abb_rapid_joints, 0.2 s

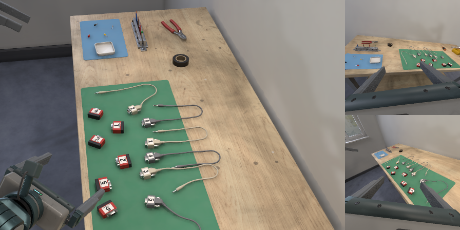R joints 43 48 -13 105 -86 77 -6, 654 -267 213, 43 75 -50, 74 -61 -29, 128. L joints 5 54 28 143 -115 81 40, 523 396 224, 85 -24 -47, -10 -95 30, 124. Torso joints 666. Camera 712 -878 908, 18 73 -66, 98 -21 4
T_ROB_R: MoveAbsJ [42.6,48.5,-13.1,105.4,-85.8,76.8,-6.2], vmax, fine, tool0;
T_ROB_R: g_MoveTo 128.0;
T_ROB_L: MoveAbsJ [5.3,54.1,28.3,142.9,-115.2,80.6,39.9], vmax, fine, tool0;
T_ROB_L: g_MoveTo 123.7;
Set_torso [666.4];

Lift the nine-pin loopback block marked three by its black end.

T_ROB_R: MoveAbsJ [43.2,47.5,-14.7,106.0,-87.5,76.7,-5.8], vmax, fine, tool0;
T_ROB_R: g_MoveTo 88.0;
T_ROB_L: MoveAbsJ [7.9,54.9,24.3,141.1,-116.6,80.0,40.3], vmax, fine, tool0;
T_ROB_L: g_MoveTo 83.7;
